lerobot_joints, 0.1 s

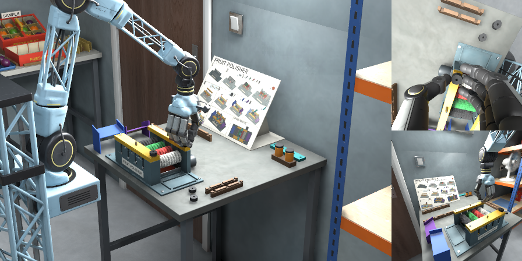R joints -14 10 -30 123 6 49 149, 539 -116 144, 0 0 -100, -98 -19 0, 26, tips 0 -25 176, 30 16 176, 0 24 179, -30 16 176. Torso joints 386. Base. Camera -761 -1802 1104, 57 72 -40, 78 -62 0
{"j1.pos": -13.7, "j2.pos": 9.9, "j3.pos": -29.7, "j4.pos": 122.7, "j5.pos": 6.3, "j6.pos": 48.9, "j7.pos": 149.3, "grip.pos": 17, "thumb_x.pos": 0.0, "thumb_y.pos": -24.6, "thumb_z.pos": 176.0, "index_x.pos": 30.3, "index_y.pos": 15.8, "index_z.pos": 175.9, "middle_x.pos": 0.0, "middle_y.pos": 24.5, "middle_z.pos": 178.8, "ring_x.pos": -30.3, "ring_y.pos": 15.9, "ring_z.pos": 176.0, "t1.pos": 386.3, "forward.pos": 0.0, "left.pos": 0.0, "turn_left.pos": 0.0}

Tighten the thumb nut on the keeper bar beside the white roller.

{"j1.pos": -11.0, "j2.pos": 9.6, "j3.pos": -26.6, "j4.pos": 122.8, "j5.pos": 5.5, "j6.pos": 48.7, "j7.pos": 127.8, "grip.pos": 20, "thumb_x.pos": 0.0, "thumb_y.pos": -27.0, "thumb_z.pos": 175.5, "index_x.pos": 30.3, "index_y.pos": 21.3, "index_z.pos": 176.4, "middle_x.pos": 0.0, "middle_y.pos": 28.4, "middle_z.pos": 178.8, "ring_x.pos": -30.3, "ring_y.pos": 20.9, "ring_z.pos": 176.5, "t1.pos": 386.3, "forward.pos": 0.0, "left.pos": 0.0, "turn_left.pos": 0.0}
